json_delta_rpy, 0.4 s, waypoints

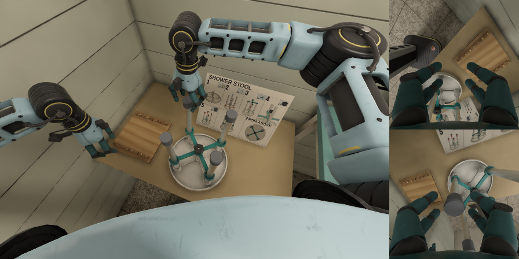R 465 -38 351, 0 3 -100, -73 -69 -2, 56, tips 19 -37 131, 19 36 131, -19 36 131, -19 -36 131. L 371 260 281, 0 0 -100, 97 23 -1, 44, tips 19 30 131, 19 -30 131, -19 -30 131, -19 30 131. Base. Camera 120 -9 746, 49 -8 -87, -15 -99 0

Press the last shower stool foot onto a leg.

{"right": {"position": {"x": -1.2, "y": -0.8, "z": 7.0}, "grip": 0.54, "thumb": {"thumb_x": -0.6, "thumb_y": -2.2, "thumb_z": 0.2}, "index": {"index_x": 0.0, "index_y": 2.4, "index_z": 0.2}, "middle": {"middle_x": 0.0, "middle_y": 2.1, "middle_z": 0.0}, "ring": {"ring_x": 0.0, "ring_y": -3.4, "ring_z": -0.2}}, "left": {"position": {"x": -0.2, "y": -0.3, "z": 0.1}, "rotation": {"roll": 0.1, "pitch": 0.0, "yaw": 0.0}, "thumb": {"thumb_x": -0.5, "thumb_y": 0.5, "thumb_z": -0.1}, "index": {"index_x": 0.0, "index_y": 0.0, "index_z": 0.1}, "middle": {"middle_x": 0.0, "middle_y": -0.5, "middle_z": 0.0}, "ring": {"ring_x": 0.0, "ring_y": -0.1, "ring_z": 0.1}}}
